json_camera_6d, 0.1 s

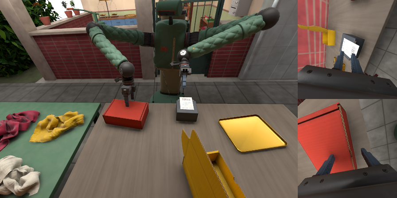R -121 14 870, 2 87 49, 25 -48 84, 82. L 221 -86 851, -7 97 -24, 12 25 96, 22. Base. Camera 635, -6 -77 -63
{"right": {"position": [-0.121, 0.014, 0.870], "rotation": [-0.969, -0.109, 0.222, 0.247, -0.482, 0.840], "gripper": 0.082}, "left": {"position": [0.221, -0.086, 0.851], "rotation": [-0.991, -0.034, 0.133, 0.120, 0.251, 0.961], "gripper": 0.022}, "base": [0.000, 0.000, 0.000]}

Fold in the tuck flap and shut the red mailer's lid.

{"right": {"position": [-0.121, 0.018, 0.873], "rotation": [-0.969, -0.108, 0.221, 0.246, -0.487, 0.838], "gripper": 0.082}, "left": {"position": [0.221, -0.085, 0.851], "rotation": [-0.991, -0.034, 0.133, 0.120, 0.251, 0.961], "gripper": 0.022}, "base": [0.000, 0.000, 0.000]}
